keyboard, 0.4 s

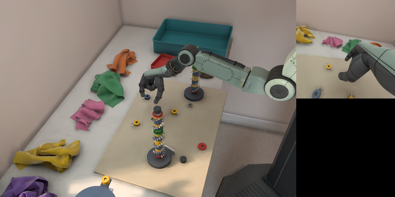R -35 834 911, -22 93 -28, -77 0 64, 33, tips 20 21 149, 20 92 150, 8 53 89, -13 48 79. Camera 960, -3 68 73, 100 5 0

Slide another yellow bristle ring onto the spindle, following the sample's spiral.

> a44 f52 s47 e10 x1
